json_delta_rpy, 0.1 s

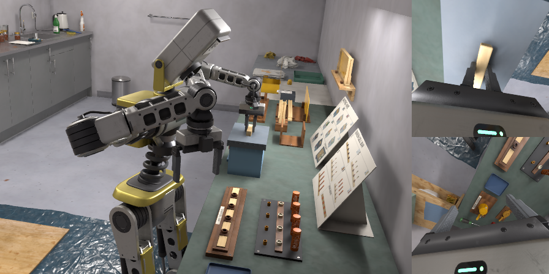R 330 -300 328, 0 0 -100, 49 87 0, 110. L 135 542 183, 0 1 -100, -95 -31 0, 22. Base. Camera 832 -1228 810, -43 84 -34, 88 48 6

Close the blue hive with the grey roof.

{"left": {"position": {"x": 0.3, "y": -0.1, "z": -4.3}, "grip": 0.00}}
